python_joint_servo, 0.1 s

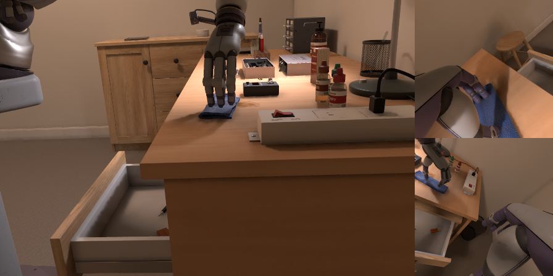R joints -44 37 108 -58 20 55, 477 137 960, 0 0 -100, 80 60 0, 106, tips 16 -12 136, 28 115 137, 6 116 138, -18 116 134. L joints 37 46 61 27 58 -96, 518 526 781, 2 -3 -100, -73 68 -3, 54, tips 16 -16 137, 26 -86 138, 5 -87 138, -15 -87 134. Camera 1140 126 942, -81 48 -32, 52 85 -5
right.servo_j([-0.772, 0.650, 1.884, -1.013, 0.344, 0.955])
right.gripper.move(0.106)
right.move_thumb(0.016, -0.012, 0.136)
right.move_index(0.028, 0.115, 0.137)
right.move_middle(0.006, 0.116, 0.138)
right.move_ring(-0.018, 0.116, 0.134)
left.servo_j([0.644, 0.810, 1.058, 0.471, 1.021, -1.676])
left.gripper.move(0.054)
left.move_thumb(0.016, -0.016, 0.137)
left.move_index(0.026, -0.086, 0.138)
left.move_middle(0.005, -0.087, 0.138)
left.move_ring(-0.015, -0.087, 0.134)

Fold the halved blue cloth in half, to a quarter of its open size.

left.servo_j([0.649, 0.826, 1.060, 0.478, 1.007, -1.691])
left.move_thumb(0.017, -0.016, 0.137)
